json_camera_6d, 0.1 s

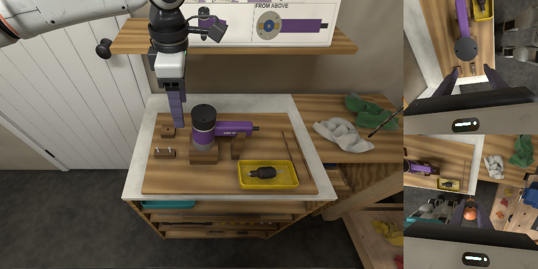R 374 -96 295, 0 61 79, 100 0 0, 32. L -54 -63 469, 1 61 79, 0 79 -61, 79. Base. Head 0 52. Camera 564, 0 -62 -79
{"right": {"position": [0.374, -0.096, 0.295], "rotation": [0.003, -0.789, 0.615, 1.000, 0.003, -0.001], "gripper": 0.032}, "left": {"position": [-0.054, -0.063, 0.469], "rotation": [1.000, -0.008, -0.003, 0.004, 0.793, -0.610], "gripper": 0.079}, "base": [0.000, 0.000, 0.000], "head": [0.002, 0.907]}

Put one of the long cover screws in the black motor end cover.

{"right": {"position": [0.374, -0.097, 0.295], "rotation": [0.003, -0.788, 0.615, 1.000, 0.002, -0.002], "gripper": 0.000}, "left": {"position": [-0.085, -0.037, 0.497], "rotation": [1.000, -0.002, 0.003, 0.003, 0.790, -0.613], "gripper": 0.046}, "base": [0.000, 0.000, 0.000], "head": [0.002, 0.905]}
